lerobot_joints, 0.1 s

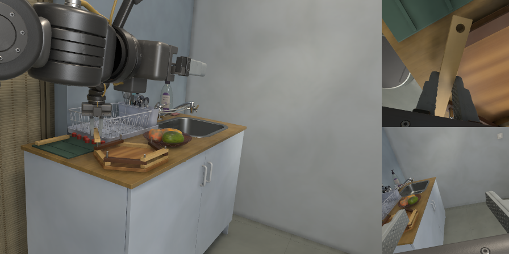R joints 98 70 -107 111 5 17 -93, 589 -252 1287, 52 85 -9, 85 -52 0, 110. L joints 84 74 -105 122 -73 -12 61, 353 452 964, 0 0 -100, 97 24 0, 20. Torso joints 858. Base. Camera 568 -764 1311, 13 96 -24, 99 -11 9
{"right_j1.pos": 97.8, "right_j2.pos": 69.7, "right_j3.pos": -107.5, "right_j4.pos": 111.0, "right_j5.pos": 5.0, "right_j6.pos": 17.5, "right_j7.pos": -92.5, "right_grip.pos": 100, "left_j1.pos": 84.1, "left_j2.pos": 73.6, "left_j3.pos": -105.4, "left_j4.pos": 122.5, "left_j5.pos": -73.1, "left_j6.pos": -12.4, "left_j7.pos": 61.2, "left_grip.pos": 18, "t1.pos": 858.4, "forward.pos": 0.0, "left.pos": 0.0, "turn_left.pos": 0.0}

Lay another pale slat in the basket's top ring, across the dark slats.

{"right_j1.pos": 97.8, "right_j2.pos": 69.8, "right_j3.pos": -107.5, "right_j4.pos": 111.3, "right_j5.pos": 5.0, "right_j6.pos": 17.3, "right_j7.pos": -92.6, "right_grip.pos": 100, "left_j1.pos": 83.7, "left_j2.pos": 67.7, "left_j3.pos": -106.3, "left_j4.pos": 119.1, "left_j5.pos": -71.6, "left_j6.pos": -12.6, "left_j7.pos": 73.1, "left_grip.pos": 0, "t1.pos": 859.0, "forward.pos": 0.0, "left.pos": 0.0, "turn_left.pos": 0.0}
